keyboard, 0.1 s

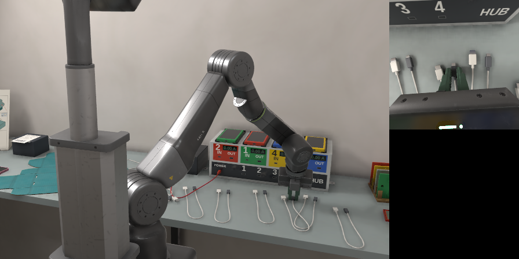R 356 626 1379, 9 91 41, 97 1 -23, 11. Base. Camera 641, 0 27 96, 100 -1 0

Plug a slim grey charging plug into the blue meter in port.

> r3 s1 x11
